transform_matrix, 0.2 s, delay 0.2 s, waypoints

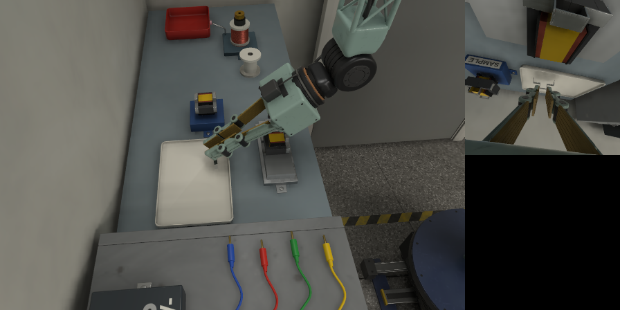R 902 -147 60, 81 8 -59, -9 100 0, 19. Base. Camera 883 379 696, -2 -62 -79, -100 7 -2
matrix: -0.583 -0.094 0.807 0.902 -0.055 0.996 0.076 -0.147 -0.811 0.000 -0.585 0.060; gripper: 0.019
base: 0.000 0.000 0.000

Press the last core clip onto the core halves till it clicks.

matrix: -0.591 -0.087 0.802 0.833 -0.051 0.996 0.070 -0.154 -0.805 0.001 -0.594 0.109; gripper: 0.013
